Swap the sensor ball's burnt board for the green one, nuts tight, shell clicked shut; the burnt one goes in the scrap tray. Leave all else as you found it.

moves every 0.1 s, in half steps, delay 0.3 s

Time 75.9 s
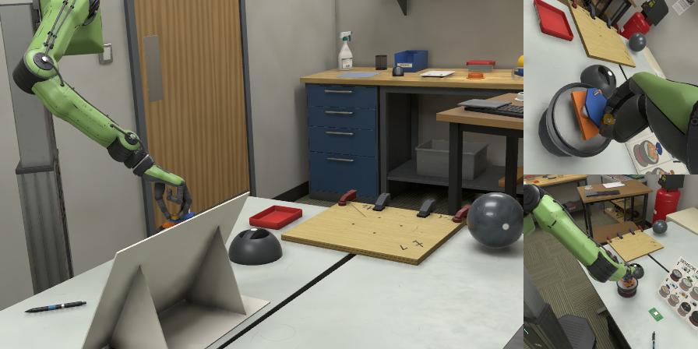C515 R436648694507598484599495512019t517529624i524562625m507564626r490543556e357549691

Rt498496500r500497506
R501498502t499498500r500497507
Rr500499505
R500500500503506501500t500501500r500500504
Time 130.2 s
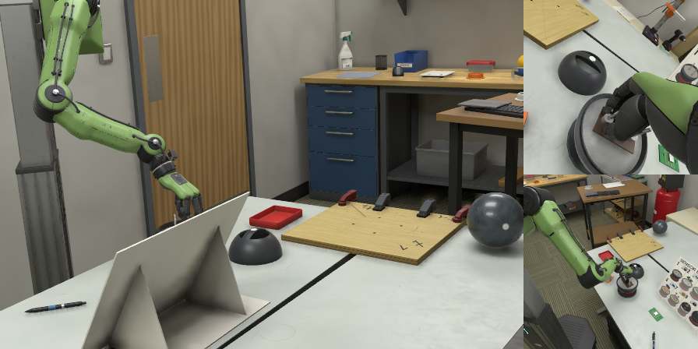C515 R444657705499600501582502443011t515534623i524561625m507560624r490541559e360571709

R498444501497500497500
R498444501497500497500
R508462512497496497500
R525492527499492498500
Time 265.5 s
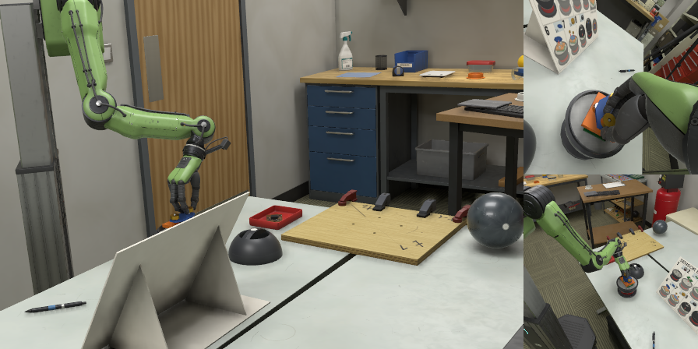C515 R444647705501600498447499415022t514526624i524564625m506563625r490543556e385581725

R499500503501386491500r500499505
R499500504495384493500r500499505
R499500504490384495500r500499504
R499500504482386498500t500504500i500496500m500497500
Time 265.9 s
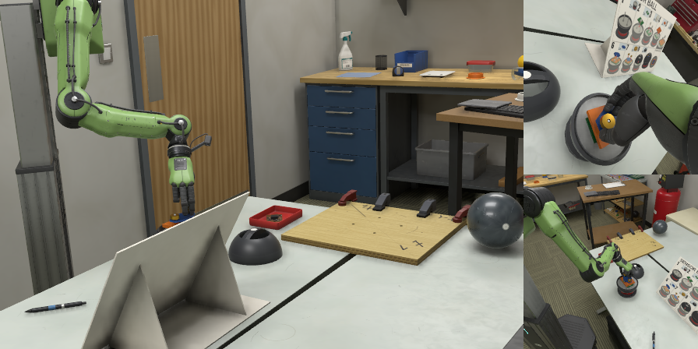C515 R444647704499600505520505402031t514523624i524569625m506570625r490542561e369576714

R500500506476392498500t500505500m500496500
R498502505470400498500t500505500i500495500
R496502506467410497500t500504500i500495500m500496500
R496502506466424495500t500499500i500496500m500496500
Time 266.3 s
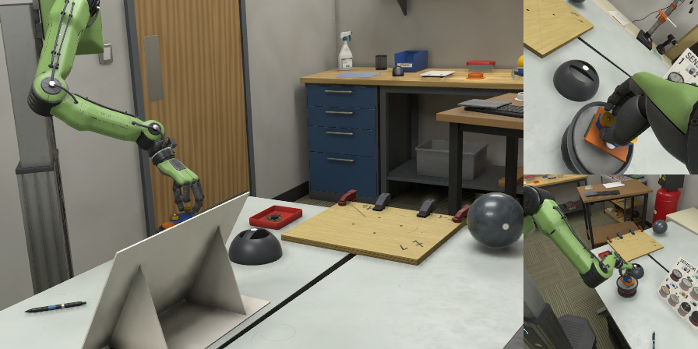C515 R444647705500600494592497460027t515526624i524568625m506569625r490540566e358562701

R496502501477452495500i500499500m500496500
R499500498493484498500t500504499i499498499m500500499
R501500497513526502500t501510498i499495499m500498499r500500498
R502500495527562505500t501515496i499493498m500496498r500500497
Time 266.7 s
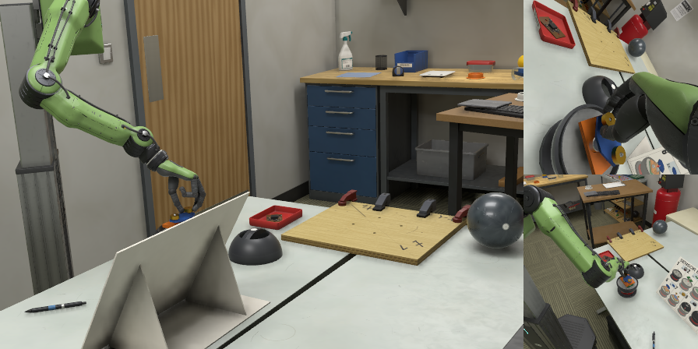C515 R444647706513596474597493522021t515528624i524564626m506564625r490540566e356559698

R504498494536584504500i499492497m500495498
R504498494535596503500i499491497m500495498r500500497
R504498494530604500500t503512497r500500497
R502498495522610501500
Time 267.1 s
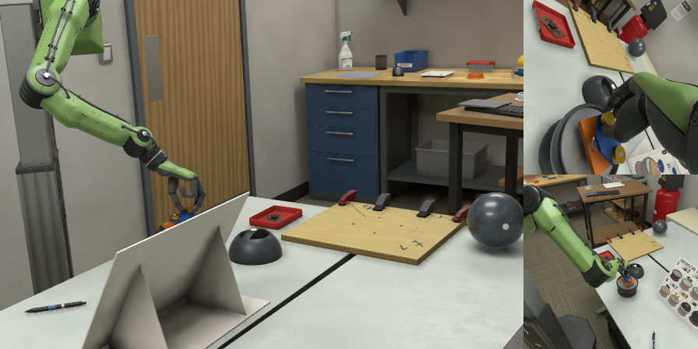C515 R444648705507598480600493503018t514531624i524564626m506563624r490540564e357560699

R503498497516614503500t504513496i498492498m500497499r500500497
R501498497510616505500
R501498497503616508500
R504498499497614510500t503515496m500498500r500501498
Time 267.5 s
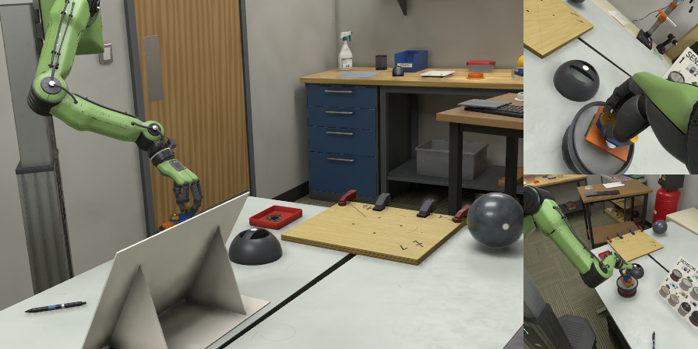C515 R444648705500600502567502426017t514530624i525563625m506561623r490540560e362570707

R502498499494608506500
R500498500489600500500
R500498500485592493500t505515496r500501499
R498498501481580490500t504511497i499495498
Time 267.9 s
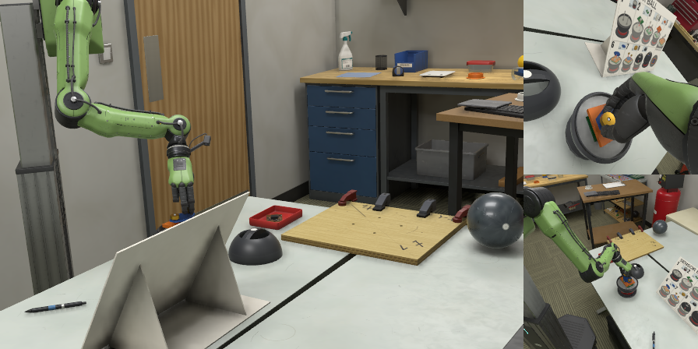C515 R444648705499600504489504401017t513530624i524562625m506561624r490541558e378580720

R500498500486552490500t501504499i500498499m500499499
R499498498494518496500t500499500i500501500m500501500r500499501
R500498494508474504500t500498500i500502500m500502500
R502500493517436511500t501497500i500503500m500503500
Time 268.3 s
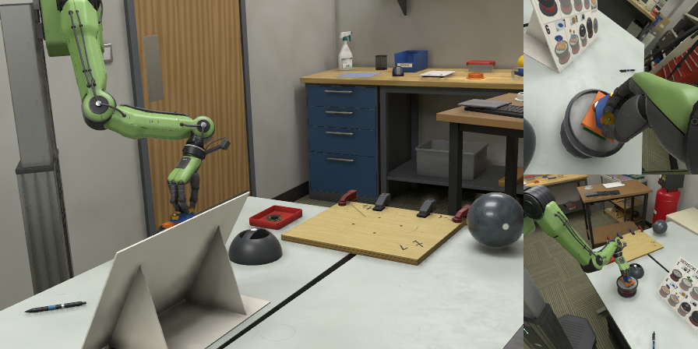C515 R444648705503600494436498423017t513530624i524562625m506562624r490542557e388581726

R502500493519414510500t501496500i500504500m500504500
R501500497515404507500t501496500i500505500m500505501r500499504
R499500498509394501500t501497500r500499506
R498500501504388492500t501499500m500503501r500499506
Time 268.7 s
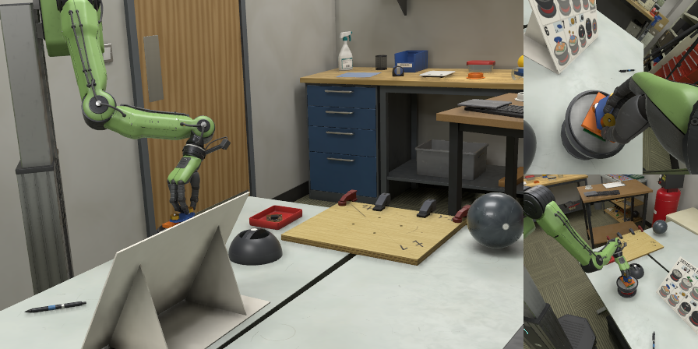C515 R444647705502600498447499415022t513527624i524565625m506564624r490541557e385581725

R499500503501386491500t501500500r500500504
R499502504495384493500r500500503
R502502506490384495500
R500500506484388497500t500505500i500496500m500496500
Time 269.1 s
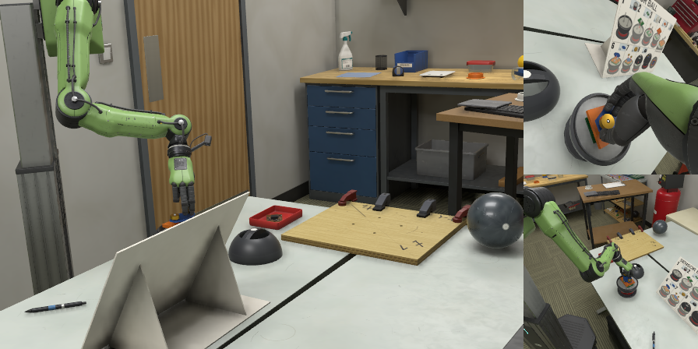C515 R444647704498600505520505402031t514523624i524569625m506569625r490540563e369576714

R498500507476392498500m500495500
R498502505470400498500t500505500i500496500m500495500
R498502505467410497500t500504500i500495500m500495500
R495502504466422495500t500499500i500498500m500499500
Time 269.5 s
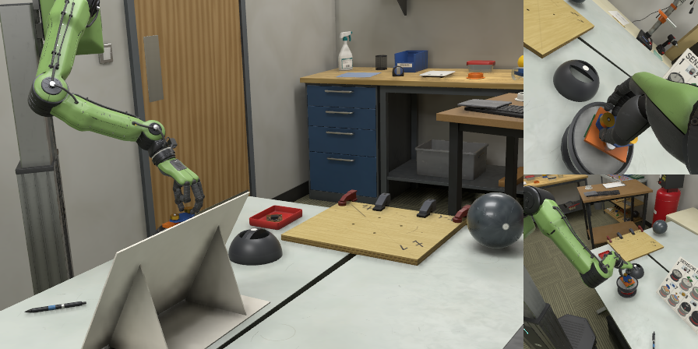C515 R444647705500600496587498451029t515524624i524569625m506569625r490540566e359564702

R496502501477450495500t500504499i499499500m500499499
R498502501493484498500t501509497i499497499m500497498r500500497
R501500497513526502500t501514496i499494498m500494497
R503498497529562505500t501512497r500500497
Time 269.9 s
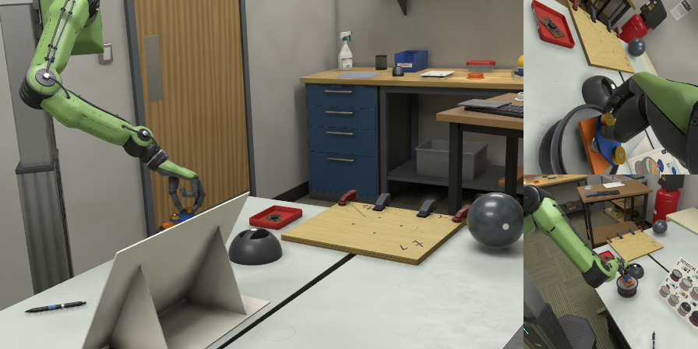C515 R444647705511596475598493517020t515528625i524564625m506564626r490540566e357560699

R505498496536584504500t502512497i499493498m499494498r500500497
R504498494535596503500
R504498494528604501500r500500497
R502498495522610501500r500501497
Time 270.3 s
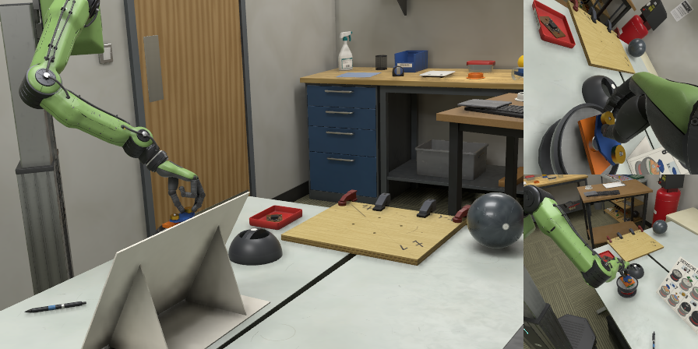C515 R444648705508598481600493503017t514531623i524564625m507563624r490540563e357560699

R503498497516614503500
R503498497510616503500
R503498497503616508500t502514496m500497499r500501498
R502498499497612510500
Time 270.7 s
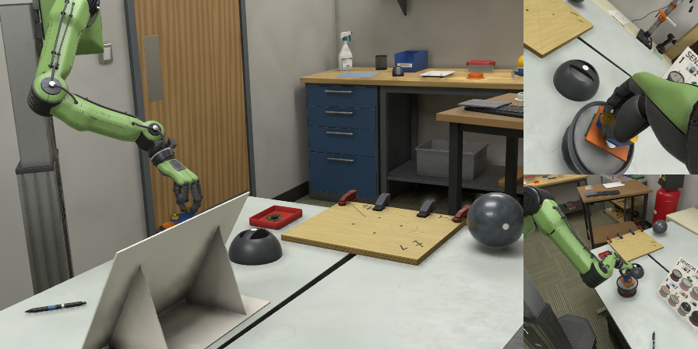C515 R444648705500600501575501433016t515531624i524563625m506561624r490540559e360567704

R502498499494608506500
R502498499489602500500m500498500r500501499
R500498500485594493500
R498498501481580490500t504511497i499496499
